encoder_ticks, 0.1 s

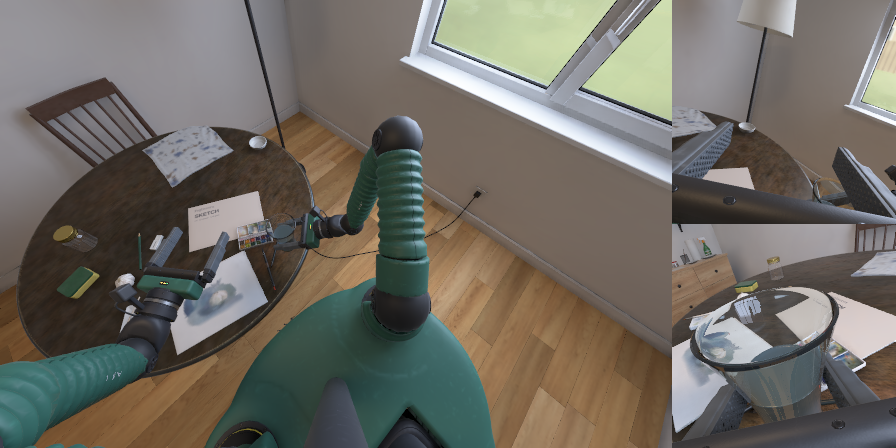R joints 44 55 16 133 105 57 -11, 472 -145 68, 64 67 -37, 72 -69 0, 72. L joints -2 18 -8 145 122 75 17, 485 26 285, 65 -75 -13, -76 -65 2, 110. Torso joints 619. Base. Head -43 61. Camera 82 -46 788, 36 -33 -87, -68 -73 0
2547,2672,2233,3564,3245,2693,1927,72,2028,2253,1955,3694,3435,2906,2246,110,619,0,0,2048,1562,2739

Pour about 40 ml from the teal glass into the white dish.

2547,2672,2233,3564,3244,2694,1927,66,2028,2253,1955,3695,3435,2907,2246,110,619,0,0,2048,1562,2739
